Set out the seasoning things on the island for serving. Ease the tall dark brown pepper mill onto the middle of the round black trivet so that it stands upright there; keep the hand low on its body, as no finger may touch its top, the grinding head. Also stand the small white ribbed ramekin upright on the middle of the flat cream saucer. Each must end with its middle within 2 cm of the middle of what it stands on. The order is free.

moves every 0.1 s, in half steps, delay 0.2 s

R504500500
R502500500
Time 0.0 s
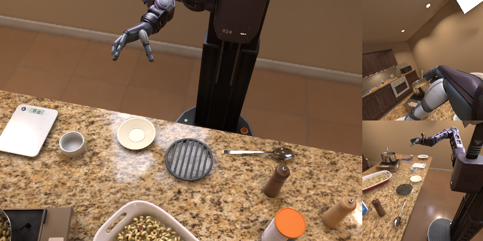C555 R476677431506536407405474484080t513490603i518589604m503590605r489590602l476588586e459658529

R498506502500500494500
R488516503503502482500
R480528507503504470500e489518516
R476540509506506456500e487522521
R473550511506506444500e483532525
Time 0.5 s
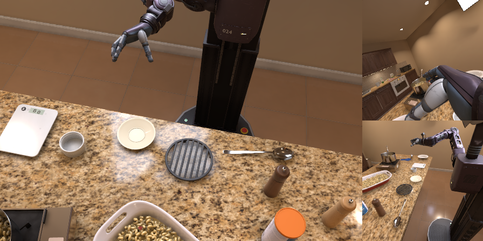C555 R475679431507537407404479484080t513490603i518589604m503590605r489590602l476588586e458660530

R475560513505508430500e477544529
R479568515502510416500e475552531
R487572513500510404500e475562531
R500570510499512392500e475572531
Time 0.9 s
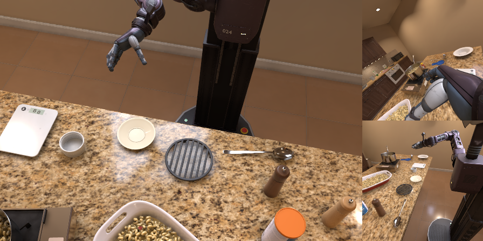C555 R469689433517536408402516488080t513490603i518589604m503590605r489590602l476588586e455666535

R512566507495512378500e477584527
R524556499492514368500e479592523
R532542491490518357500e483596515
R535528484491520349500e488602505
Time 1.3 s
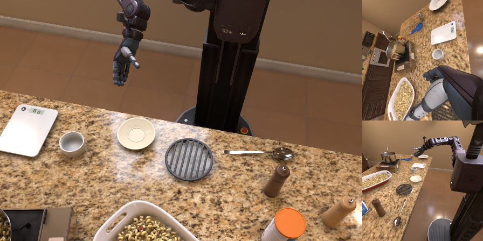C555 R468702436529516406439579494080t513490603i518589604m503590605r489590602l476588586e450679541

R531512473491520341500e494610496
R526502463491520337500e501614486
R516500453495522330500e509616468
R506504444502522328500e516610459
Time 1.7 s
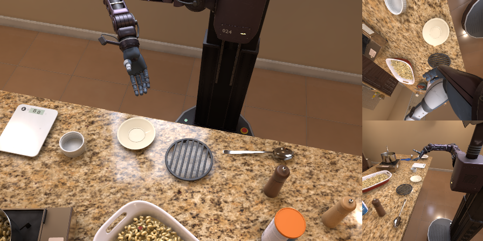C555 R474707433515483403536593490080t513490603i518589604m503590605r489590602l476588586e447699542

R503516436507518330500e524606447
R505534428516516329500
R518556417526514327500
R544578406536508327500
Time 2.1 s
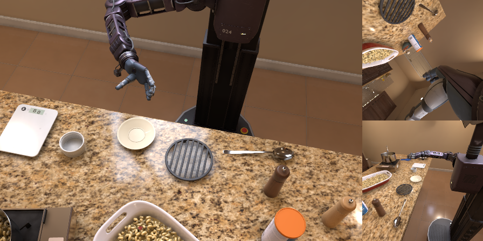C555 R474709422478489403598502478080t513490603i518589604m503590605r489590602l476588586e450721534

R583596398545504330500
R620600403551500346500
R652594417556496366500
R677582432557494382500e587536398
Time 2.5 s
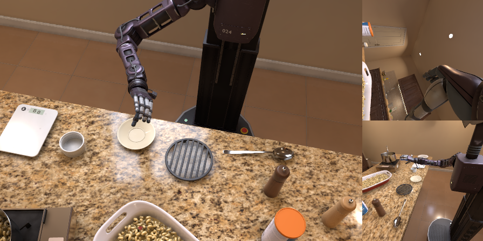C555 R482725404488539409537416460080t513490603i518589604m503590605r489590602l476588586e461739516

R684566452556492402500e582518408
R687552470556492418500e582506414
R679540488555492434500e577498423
R664530501550492450500e571492435
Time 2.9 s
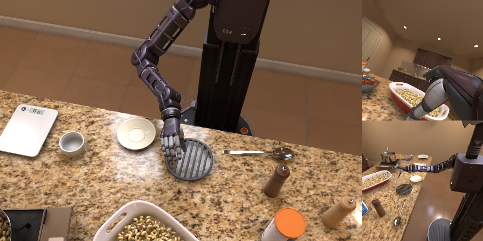C555 R516743390536562430472436428080t513490603i518589604m503590605r489590602l476588586e478747496

R644522510544494462500e562488445
R621514517537494472500e554486456
R597510518531496481500e544486466
R569506517523496489500e531488475
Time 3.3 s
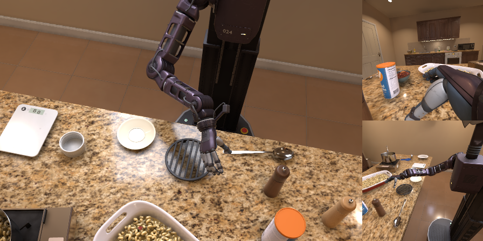C555 R550750389564563455459479411080t513490603i518589604m503590605r489590602l476588586e493746482

R544504512514498493500e519492485
R522500507
hold
hold
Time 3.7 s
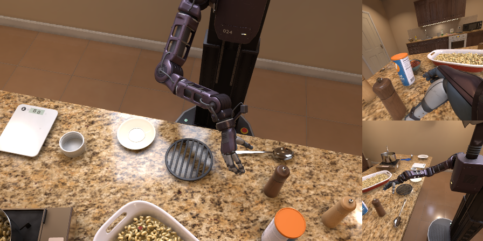C555 R566752393571562468460499409080t513490603i518589604m503590605r489590602l476588586e500744477

hold
hold
hold
R504498504
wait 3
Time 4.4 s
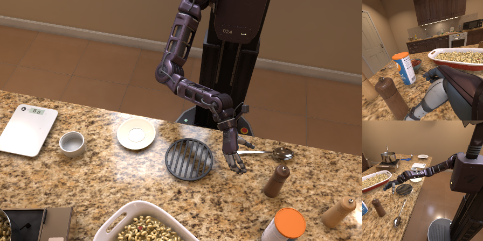C555 R567752393572562468460500409080t513490603i518589604m503590605r489590602l476588586e500744476

R516512495t500505501i500495501m500495500r500495500l500497502
R530524489
R547540482i500494501m500495500r500495500l500497502
R557548478t500503500i500499500m500499500r500496500l500497502
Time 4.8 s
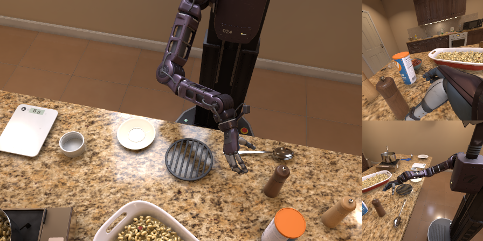C555 R568753392572562468460500408080t513492604i518586605m503587605r490587602l476586587e501744476

R563554475t500511502i500495501m500498500
R565556473t500502500i500499500m500497500
R563554475t500509501i500495501e569494485
R557548478500500500500t500497499i500502499m500499500e557482480
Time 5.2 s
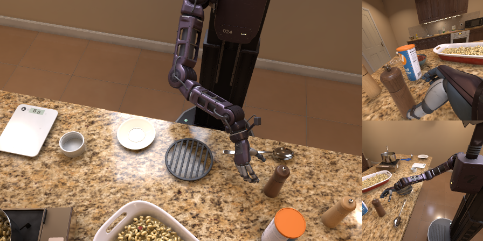C555 R579763387572562469460500408070t513500605i518581606m503584605r490582602l476583589e512746475

R545538482t500496499i500501499e545476480
R537532486e541476484
R526524491e532482489
R518516495t500499500e524486493
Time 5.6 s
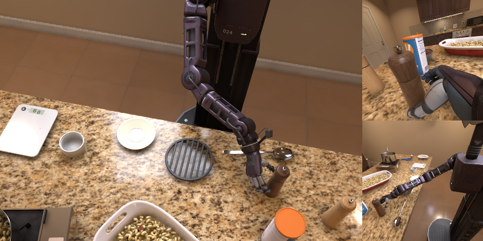C555 R590773383572562469460500408070t513499605i518581605m503582605r490582602l476583589e524744471

R510508496e514490495
R506502498e506490494
hold
hold
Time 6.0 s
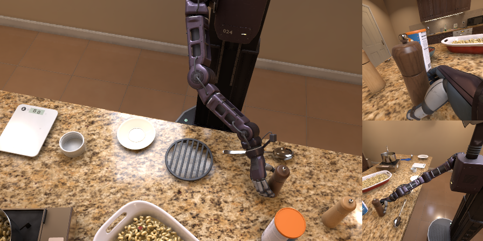C555 R593776381572562469460500408072t513497604i518581605m503582605r490582602l476583589e530741470

hold
hold
R498498504t500505500i500494500m500495500r500495500l500498501
hold
R498500504t500505500i500494500m500495500r500495500l500497501
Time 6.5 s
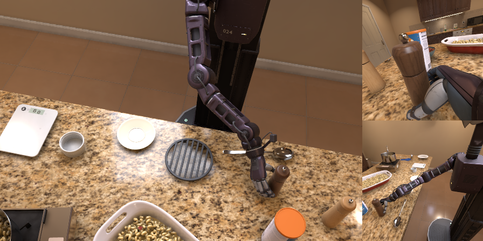C555 R593776381572562469460500408072t513497604i518581605m503582605r490582602l476583589e530740469

Rt500505500i500494500m500495500r500495500l501496502
Rt500505500i500494500m500495500r500495500
Rt500505500i500494500m500495500r500495500l500491502
Rt500505500i500494500m500495500r500495500l500492501
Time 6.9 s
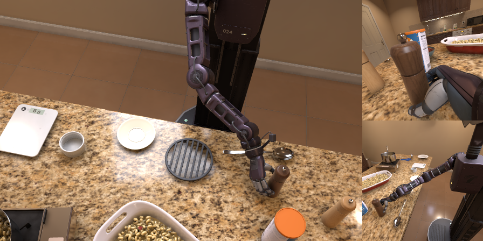C555 R593776382572562469460500408057t513504604i518572605m503575605r490575602l477578590e529740469

Rt500504500i500499500m500495500r500495500
Rt500504500m500495500r500495500l500496500
Rt500499500m500495500r500495500l500495500
Rt500507500i500496500m500498500r500495500
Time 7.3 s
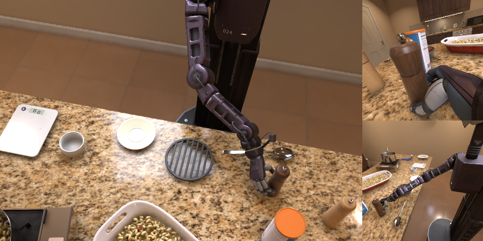C555 R593776382572562469460500408048t513508604i518569605m504569605r490569602l477570592e529740469

Rt501523497i500488499m500495499
Rt503537490i500481497m500492498
Rt503539488i499480496m500490497r500494499
Rt503539487i499477495m500487497l500497500
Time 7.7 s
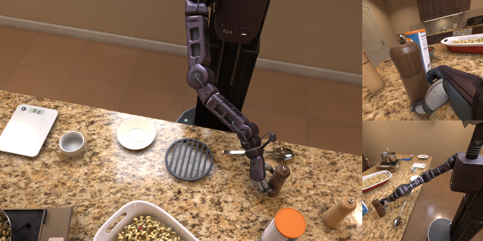C555 R593776382572562469460500408045t513510605i518567605m503568606r490565602l477565592e529740469

Rm500486497
hold
R500496502r501494499e494492496
R500486502e488484489
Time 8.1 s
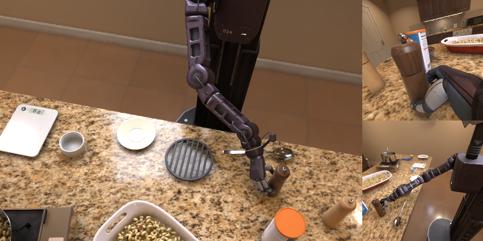C555 R593776382572562469460500408044t513511605i517568605m503568605r489564602l477563592e529740469

R500472500e483476485
R500456502e477472483
R496442506e471476487
R481432511500502502500
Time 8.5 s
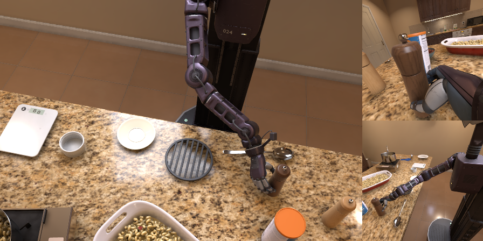C555 R593773381572562469460500408044t513511605i517568605m503568605r490564602l477562592e527738468

R459432518500506502500
R433450529500508502500
R410476536502510500500
R398494542502512502500e403512530
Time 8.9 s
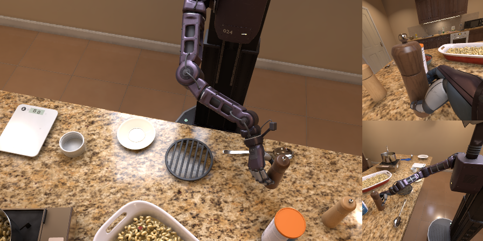C555 R587760384570563467457500410044t513511605i517568605m503568605r490564602l477562592e519734466

R394500543502514502500e406512536
R396502543502516502500e410510542
R398504544502516502500e416508546
R398506544502516504500e420504549
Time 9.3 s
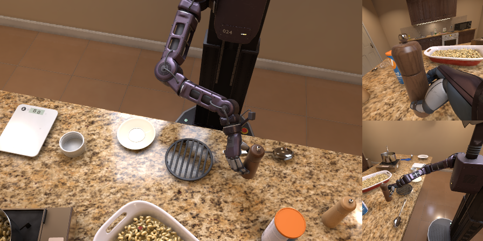C555 R567759392566564461449500414044t513511605i517568605m503568605r490564602l477562592e500736471

R400506542502514502500e426502553
R406504538502514502500e432498553
R412504536502512502500t501538487m501487497e438494551
R422502535500510502500e446492548
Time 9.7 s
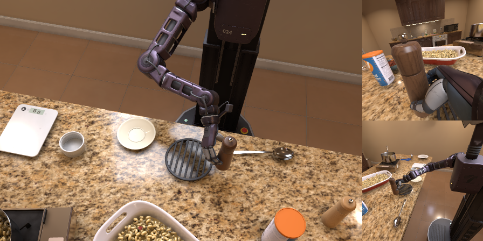C555 R546760400561565455440501420044t513511605i517568605m503568605r490564602l477562592e484737481

R433502531500508502500e452490544
R441502525500506502500
R449502522502504502500
R457500518
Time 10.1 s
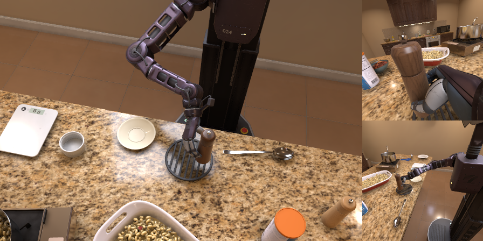C555 R530761406557566451435500424044t512511605i517567605m503568605r490564602l477562592e472736491

R465500516500502500500
R475500513
R484498509
R492498506
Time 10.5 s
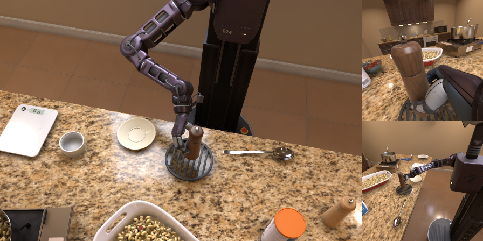C555 R521761409556567451434500425044t512511605i518567605m503568605r490564602l477562592e466734497

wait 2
R502498500
hold
R502504500
R502516502498500498500
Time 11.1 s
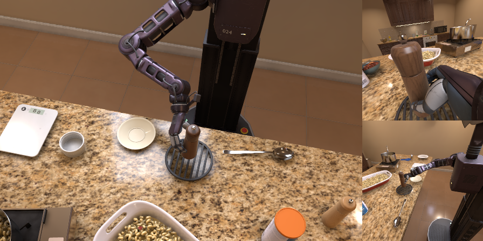C555 R519761410556567451434500425044t512511605i518567605m503568605r490564602l477562592e465733499

R502528504496500496500
R502532504494500494500
R502532504e504514510
R502528502
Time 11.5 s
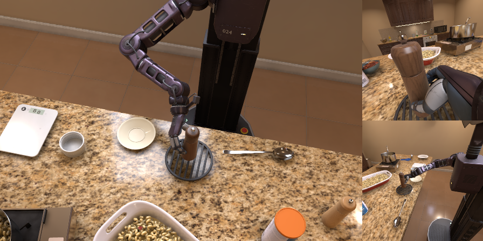C555 R519764410557565450434500425044t512511605i518567605m503568605r490564602l477562592e465735500

R502522502
R502516502
R502508502
hold
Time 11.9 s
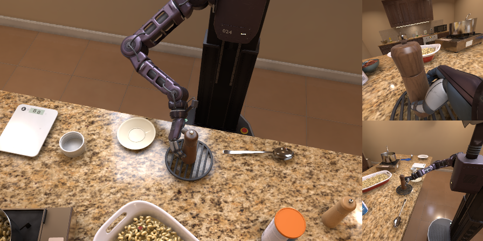C555 R519770410558564449434500425044t512511605i518567605m503568605r490564602l477562592e466738502

hold
R502500500t502531491i499484497m501488498
Rt501520498i500497499m501496499r500498499l500501500
Rt501493502i500516498m500513498r500511500l499509499
Rt502467492i500534490m500530492r500530495l499520496
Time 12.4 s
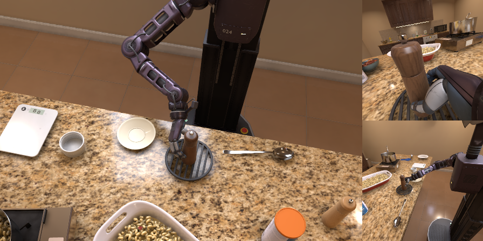C555 R519771410558564449434500425044t512511605i517567605m504568606r490564602l477562592e467739502

Rt501461487i500536487m500538486r499537490l495535484
Rt499467484r500532487l497533480
Ri500512492r500519490l499521483
Rt499494495i500506496m500506497r501510494
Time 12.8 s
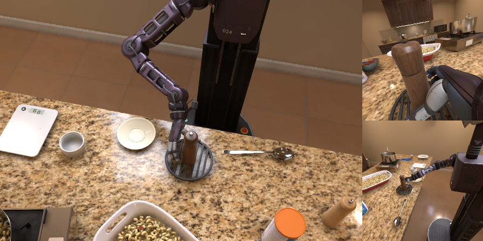C555 R519772410558564449434500425080t514479598i518602595m504601596r489596596l474591583e467739502

Rt500498497l501503497
R496494506t499499498i500501499
R485482515t500500499
R473470527
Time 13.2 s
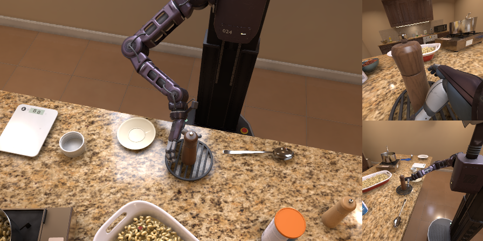C555 R519772410558564449434500425080t513469590i518610590m504611591r490611588l474604571e467739502

R462458534t501500500
R446454542500502500500
R428454545502508500500e451444558
R410462544502514500500e455440562
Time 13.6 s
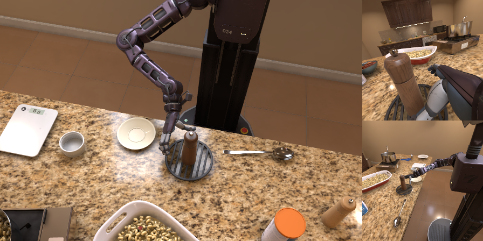C555 R512765416558564449433500425080t513469589i518610590m504611591r490611588l474605570e462735507

R400476538504518502500e463444560
R397488531504522502500
R395496525506524502500
R393500523506528502500
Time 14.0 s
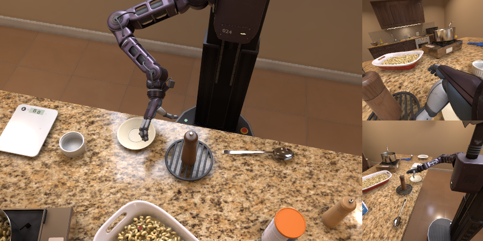C555 R493759424552565444426501433080t513469589i518610590m504611591r490611588l474605570e453724519

R391502521506528502500
R391502523506530502500
R393502523506530502500
R395502523508532502500
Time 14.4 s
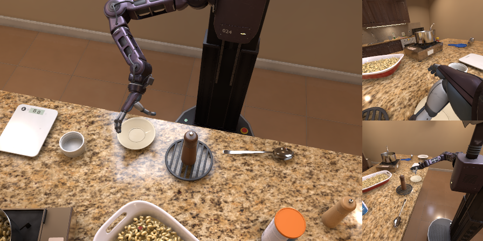C555 R470759428540568438415503448080t513469589i518610590m504611591r490611588l474605570e449717528

R393500521508532502500
R393500521506530502500
R393500521506528502500
R397500522506524502500
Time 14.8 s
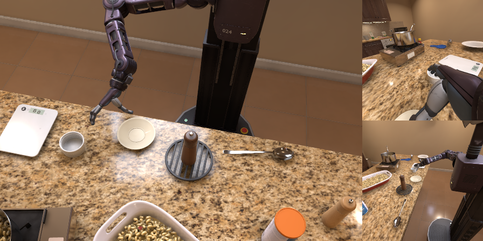C555 R448759433525571435405504468080t513469589i518610590m504611591r490611588l474605569e448712533

R407500520504520502500
R417500516504518502500
R423500515504516504500
R437500513502510502500
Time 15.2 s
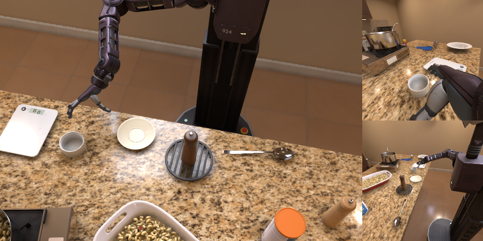C555 R427760437514574434401504483080t513469589i518610590m504611591r490611588l474605569e448710535

R449500512500506502500
R460500508500504502500
R472500507
R484498503
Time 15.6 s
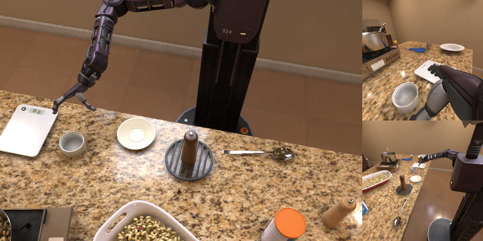C555 R414760439509575434401503490080t513469589i518610590m504611591r490611588l474605569e448710535

R492498502
hold
hold
hold
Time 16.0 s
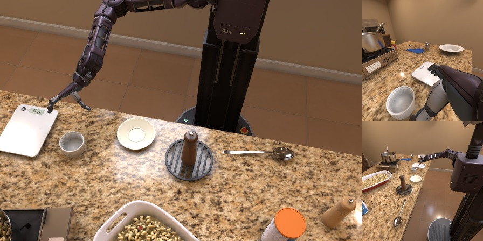C555 R410760440508575434401502490080t513469589i518610590m504611591r490611588l474605569e448710534

hold
hold
R504500500
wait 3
R504510490t500503503i500500501m500499500r500496503l501497504e501504486
R507522478t500506505i500497503m500497502
R507534466t500502502i500496504m500496503
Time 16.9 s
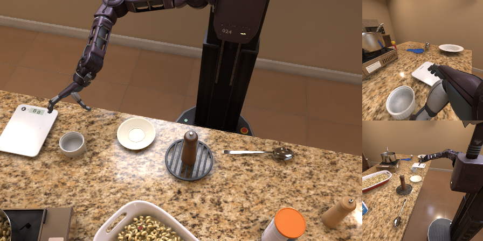C555 R410760440508575434400502490080t513469589i518610590m504611591r490611588l474605570e448710534

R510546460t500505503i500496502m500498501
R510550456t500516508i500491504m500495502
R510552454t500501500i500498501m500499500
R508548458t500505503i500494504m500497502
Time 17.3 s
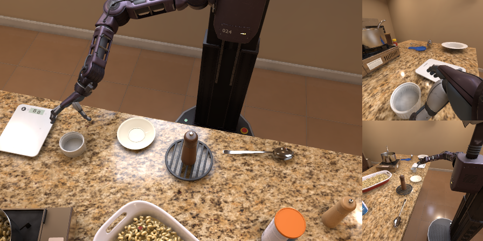C555 R412768433508575434401503490080t513475594i518605593m504607593r490607591l475602573e449715528

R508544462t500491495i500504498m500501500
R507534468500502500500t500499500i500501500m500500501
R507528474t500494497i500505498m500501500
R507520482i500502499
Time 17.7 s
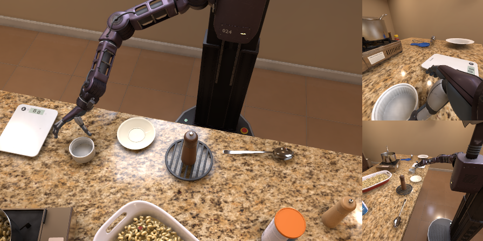C555 R413778424508575434401503490080t513477595i518603595m504605594r490607591l475602573e453723518

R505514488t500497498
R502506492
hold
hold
